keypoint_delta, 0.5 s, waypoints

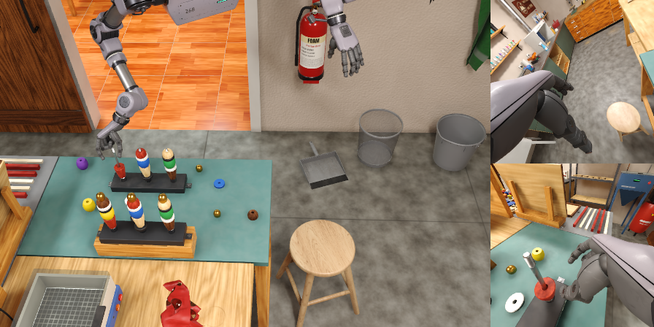R -579 1355 1316, 7 86 -50, -100 8 -1, 30, tips 15 15 124, 23 77 125, 5 43 70, -11 40 61, -27 38 56. L 280 1048 1426, 0 100 0, -44 0 90, 96, tips 15 12 123, 26 -105 124, 5 -106 125, -16 -106 122, -40 -102 103. Base. Camera 1482, -3 73 68, 100 5 0

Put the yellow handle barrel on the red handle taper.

R392551379534501524526500491t500496500i500504500m500501505r500500505l500500503 L500500500500500499500500499 B500500500
